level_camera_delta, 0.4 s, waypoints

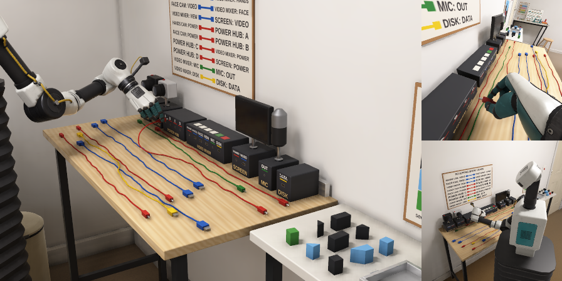R -189 515 1848, 42 87 25, 51 0 -86, 1, tips 15 35 124, 16 57 125, 6 45 63, -10 43 56, -22 42 51. Base. Camera 600, -1 31 95, 100 3 0

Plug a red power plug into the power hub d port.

R533538493500503500499t501508497i501492497m500500501r500500500l500500500 B500500500
